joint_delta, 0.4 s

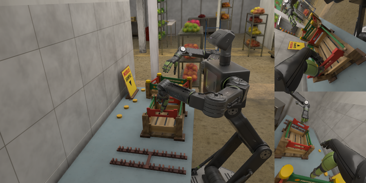R joints 90 124 -74 127 142 -57 -48, 280 -365 276, 30 28 -91, 67 62 41, 96, tips 15 -12 123, 21 106 124, 4 106 125, -13 107 122, -28 104 102. L joints 100 48 -94 107 121 -60 -64, 432 93 194, 26 -8 -96, 36 93 2, 4, tips 15 -35 124, 24 -55 125, 7 -54 125, -10 -43 56, -22 -42 51. Torso joints 429. Base. Camera 618 1231 804, -3 -92 -39, -100 7 -7

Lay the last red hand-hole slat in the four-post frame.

L482495472501483530484496t501485495i498507497m499510495r500501500l500500500 B500500500
